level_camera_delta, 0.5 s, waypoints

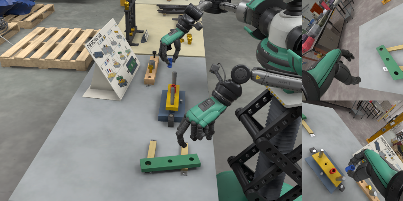R 84 571 1312, 1 100 0, -96 1 -27, 13, tips 15 31 124, 24 59 126, 7 60 125, -10 42 56, -22 42 51. L 130 566 744, 0 100 -1, 94 0 33, 66, tips 15 -6 125, 24 -87 125, 6 -87 126, -10 -40 66, -22 -39 59. Base. Camera 782, 0 51 86, 100 0 0

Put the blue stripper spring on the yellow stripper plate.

R516546422500491501487t502516495i499492497m500493497r500500500l501499501 L500500500500500500499t500500500i500500500m500499500r500500500l501500499 B500500500
